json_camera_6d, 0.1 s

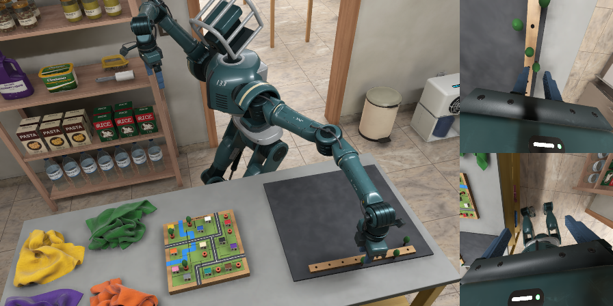R -286 -287 1329, 8 72 69, -51 -56 65, 110. L 425 319 1085, 8 72 69, 7 69 -72, 30. Base. Camera 1090, -8 -72 -69
{"right": {"position": [-0.286, -0.287, 1.329], "rotation": [-0.856, 0.400, -0.327, -0.511, -0.563, 0.650], "gripper": 0.110}, "left": {"position": [0.425, 0.319, 1.085], "rotation": [0.995, -0.104, -0.003, 0.069, 0.687, -0.723], "gripper": 0.030}, "base": [0.000, 0.000, 0.000]}

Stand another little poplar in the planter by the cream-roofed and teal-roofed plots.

{"right": {"position": [-0.286, -0.286, 1.329], "rotation": [-0.856, 0.400, -0.327, -0.511, -0.563, 0.649], "gripper": 0.110}, "left": {"position": [0.425, 0.320, 1.086], "rotation": [0.994, -0.105, -0.004, 0.070, 0.688, -0.722], "gripper": 0.030}, "base": [0.000, 0.000, 0.000]}
